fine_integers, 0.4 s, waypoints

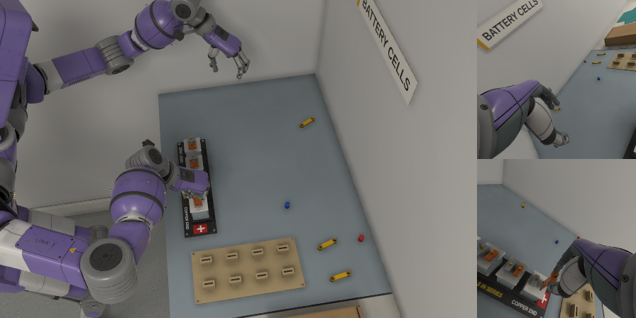R 509 -39 145, -3 3 -100, 100 -2 -3, 11, tips 15 28 124, 16 63 126, 6 45 63, -10 43 56. L 644 271 291, 0 0 -100, -91 42 0, 59, tips 15 -10 124, 24 -84 125, 7 -84 125, -10 -40 66. Base. Camera 573 -674 1179, 5 58 -82, 99 -14 -4
50907,-3943,14519,-22206,-21713,12,1150,1506,2751,12440,1579,6347,12551,638,4454,6324,-986,4330,5562,64445,27058,29135,-16910,26456,-7,5854,1478,-1000,12431,2383,-8356,12542,650,-8352,12536,-981,-4037,6575,0,0,0

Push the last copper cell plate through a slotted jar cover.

50899,-3909,13711,-22206,-21717,13,0,1601,3964,12150,1754,5058,12155,637,4460,6323,-985,4338,5564,64442,27062,29132,-16900,26442,-13,5867,1480,-974,12433,2385,-8289,12545,645,-8299,12538,-979,-4037,6585,1,0,0
